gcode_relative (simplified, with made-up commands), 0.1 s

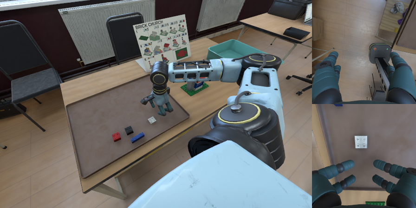R 373 -335 51, 0 -1 -100, 99 -17 0, 35, tips 19 -26 110, 19 25 110, -19 25 110, -19 -26 110. L 397 338 314, 0 0 -100, 0 -100 0, 112, tips 19 66 131, 19 -66 131, -19 -66 131, -19 66 131. Head -44 50. Camera 108 -54 557, 46 -45 -77, -70 -72 0

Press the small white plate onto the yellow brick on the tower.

T1 G91 G1 X-0.3 Y6.0 Z-4.7 A0.0 B0.0 C0.0 S35.1
